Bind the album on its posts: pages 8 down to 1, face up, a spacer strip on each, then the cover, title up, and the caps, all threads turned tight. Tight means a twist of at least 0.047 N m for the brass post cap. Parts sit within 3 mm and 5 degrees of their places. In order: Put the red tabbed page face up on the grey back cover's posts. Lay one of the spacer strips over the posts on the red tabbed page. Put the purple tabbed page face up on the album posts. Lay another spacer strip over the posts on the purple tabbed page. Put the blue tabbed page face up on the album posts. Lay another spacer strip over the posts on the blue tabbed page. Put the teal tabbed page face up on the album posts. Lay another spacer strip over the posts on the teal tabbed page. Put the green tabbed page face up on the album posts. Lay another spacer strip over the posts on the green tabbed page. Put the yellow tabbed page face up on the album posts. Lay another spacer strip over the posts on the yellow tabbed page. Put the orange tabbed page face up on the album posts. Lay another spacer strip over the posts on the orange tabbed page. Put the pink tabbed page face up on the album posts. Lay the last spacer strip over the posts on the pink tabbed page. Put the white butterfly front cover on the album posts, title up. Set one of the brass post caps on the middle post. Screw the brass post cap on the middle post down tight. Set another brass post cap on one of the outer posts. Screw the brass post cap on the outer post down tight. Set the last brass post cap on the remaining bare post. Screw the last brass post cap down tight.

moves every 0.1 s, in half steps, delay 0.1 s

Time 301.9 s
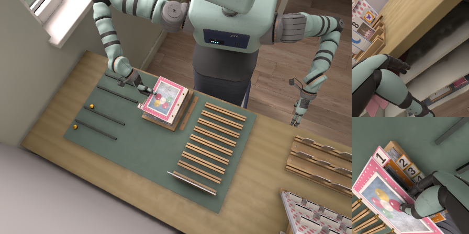C567 R454742381589521459479598505001t513531604i518545605m503545605e409673462 L618777363500600501527499596081t513510603i518411604m503410605e658730451

R504496500519502531500t500498500i500503500m500503500
R504496500519502533500t500497500i500503500m500503500
R503496499519502533500t500495500i500506500m500507500
R500498500518500535500t500496500i500506500
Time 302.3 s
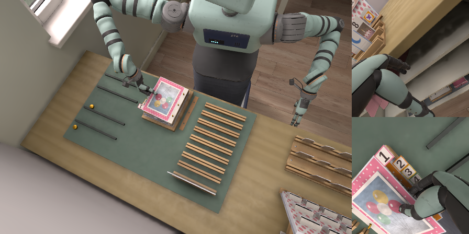C567 R454743381581545462459590518007t513529604i518548605m503548605e409673459 L618777363500600501526499596081t513510603i518411604m503410605e658730451

R496500502518500535500
R495500504516500534500
R489498507515500536500
R482496510515500536500
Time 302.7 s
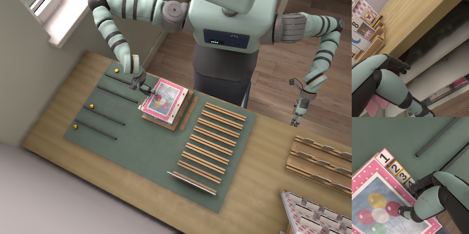C567 R453744381566569469438573529016t513525604i518554605m503554605e408673451 L618777363500600501527499596081t513510603i518411604m503410605e658730451

R477494514516500534500e502494463
R474488515518500535500
R482482510519498533500
R498478503519494531500
